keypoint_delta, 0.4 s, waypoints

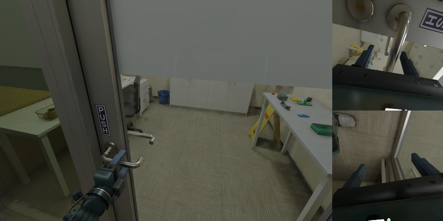R 184 796 186, 15 99 7, -14 -5 99, 110. L -147 398 414, 23 1 97, 0 -100 1, 64. Base. Head 13 26. Camera 1418, 0 44 90, 100 0 0

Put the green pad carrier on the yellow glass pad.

R500500500500500500501500500 L501500500499539499499459500 B500500500
